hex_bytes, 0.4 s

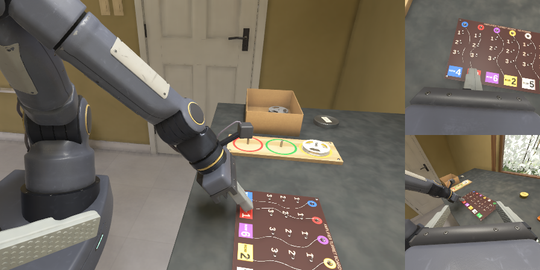R -48 160 95, 64 30 70, 71 13 -70, 110. L 90 376 401, 58 81 -4, -7 0 -100, 0. Camera 407, 0 47 88, 100 0 0

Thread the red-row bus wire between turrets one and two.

8008008008008008000007617FF6CB800800800DF6
